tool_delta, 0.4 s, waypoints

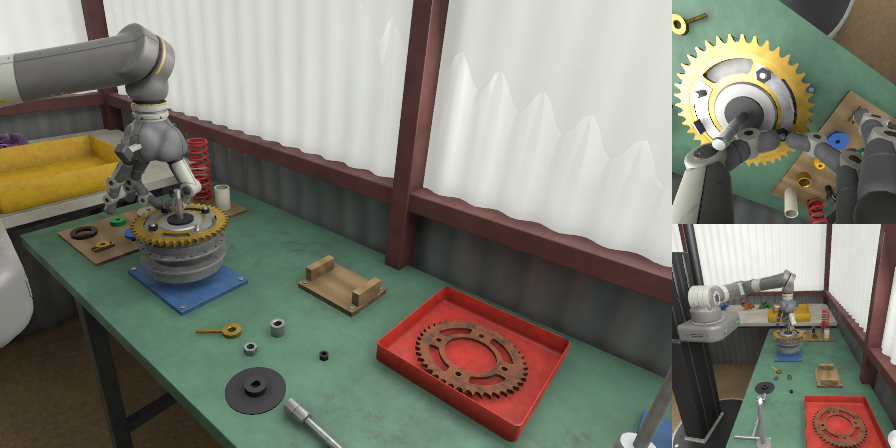R -322 363 792, 0 100 0, -97 0 24, 6, tips 0 -17 159, 30 99 174, 0 12 161, -30 101 173. Base. Camera 1243, 2 44 90, 100 -5 0

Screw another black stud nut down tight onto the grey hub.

R501500501499500497505t500497500i500503499m500503500r500504497 B500500500
